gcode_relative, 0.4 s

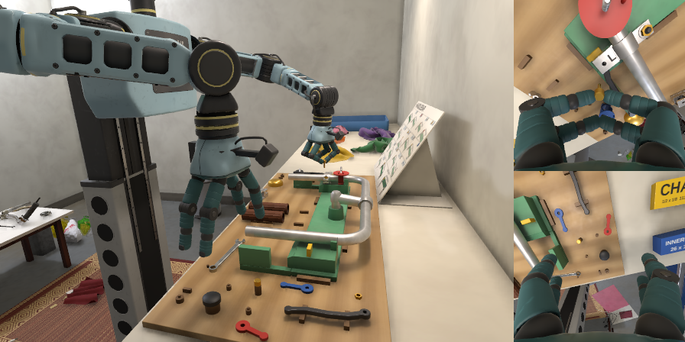R 397 -376 164, -1 0 -100, -26 -96 0, 112, tips 19 -66 131, 19 66 131, -19 66 131, -19 -66 131. L 458 264 93, -7 4 -100, -65 -76 2, 6, tips 19 11 109, 19 -11 108, -19 -5 107, -19 6 107. Base. Camera 585 -776 364, -31 91 -26, 95 30 -6

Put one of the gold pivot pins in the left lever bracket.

T2 G91 G1 X5.9 Y-24.3 Z-4.1 A2.4 B1.9 C26.9 S0.0
